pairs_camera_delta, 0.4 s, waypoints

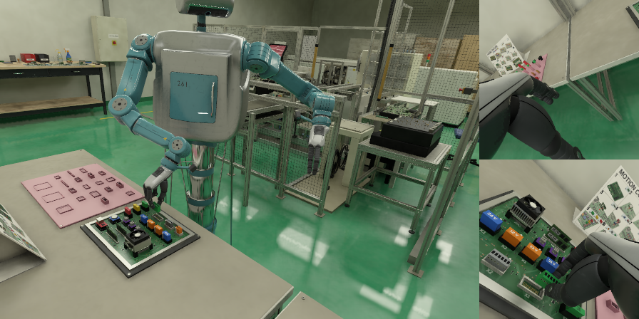R -300 160 1050, -11 94 33, -72 16 -68, 1, tips 15 35 124, 16 56 125, 6 45 62. L 252 16 1038, -6 92 38, 21 -36 91, 96, tips 15 12 123, 21 -106 124, 4 -106 125. Base. Camera 622, 6 -92 -38

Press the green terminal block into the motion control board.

R: position x=+7 y=+20 z=+0 rotation rx=-0.2 ry=-0.4 rz=-0.3 grip=-1 thumb thumb_x=+1 thumb_y=+13 thumb_z=-4 index index_x=+2 index_y=-12 index_z=-5 middle middle_x=+0 middle_y=+0 middle_z=+0 | L: position x=+0 y=+0 z=+0 rotation rx=+0.0 ry=+0.0 rz=+0.1 | base forward=+0 left=+0 turn_left=+0.0
